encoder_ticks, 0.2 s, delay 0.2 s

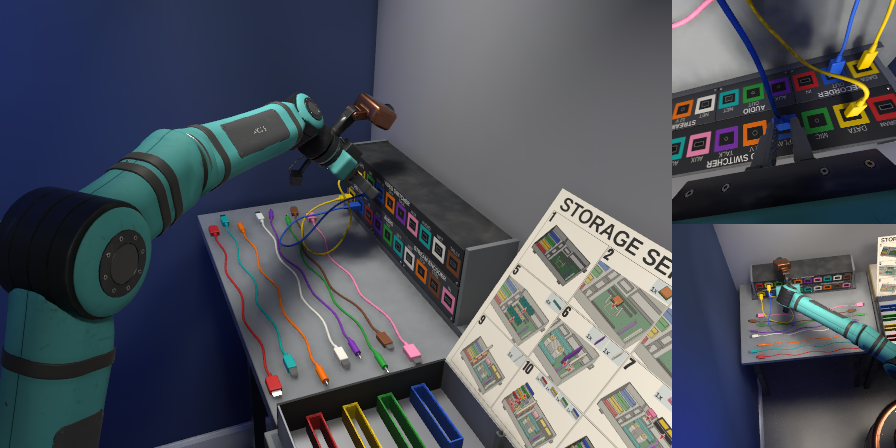R joints 5 20 78 -39 56 63, 949 -187 138, 41 -56 -72, 80 60 -1, 19. Camera -97 -401 641, 85 23 -48, 27 -96 2
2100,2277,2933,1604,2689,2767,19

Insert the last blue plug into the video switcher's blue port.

2103,2280,2929,1606,2688,2762,0
